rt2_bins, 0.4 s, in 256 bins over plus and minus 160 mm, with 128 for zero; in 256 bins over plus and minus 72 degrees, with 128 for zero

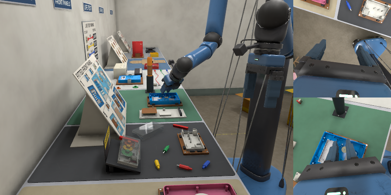R 423 -212 856, 4 -69 -72, -100 -6 1, 25. L 493 404 1006, 11 5 -99, -34 -94 -8, 94. Base. Camera 1050 813 1227, -42 -85 -32, -89 45 -2

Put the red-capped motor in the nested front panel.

0 157 90 133 134 131 142 179 128 128 128 128 128 128 0 128 128 128
